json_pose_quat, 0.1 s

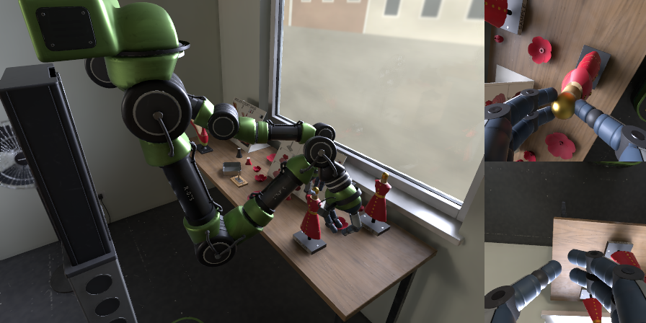R 477 -382 1188, 17 3 -98, -18 98 0, 7, tips 0 -13 145, 12 11 146, -12 11 147. L 665 -103 1079, 30 7 -95, -93 -22 -31, 16, tips 0 17 144, 12 -17 146, -12 -17 146. Base. Camera -54 -763 1737, 45 75 -49, 85 -52 -2
{"right": {"position": [0.477, -0.382, 1.188], "rotation": [0.087, -0.088, 0.992, 0.007], "gripper": 0.007, "thumb": [0.000, -0.013, 0.145], "index": [0.012, 0.011, 0.146], "middle": [-0.012, 0.011, 0.147]}, "left": {"position": [0.665, -0.103, 1.079], "rotation": [0.121, -0.776, 0.611, -0.097], "gripper": 0.016, "thumb": [0.000, 0.017, 0.144], "index": [0.012, -0.017, 0.146], "middle": [-0.012, -0.017, 0.146]}, "base": [0.000, 0.000, 0.000]}

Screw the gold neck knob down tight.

{"right": {"position": [0.477, -0.381, 1.188], "rotation": [0.088, -0.088, 0.992, 0.007], "index": [0.012, 0.012, 0.147], "middle": [-0.012, 0.011, 0.146]}, "left": {"position": [0.665, -0.101, 1.080], "rotation": [0.085, -0.557, 0.817, -0.123], "gripper": 0.002, "thumb": [0.000, 0.011, 0.142], "index": [0.012, -0.012, 0.144], "middle": [-0.012, -0.011, 0.144]}}
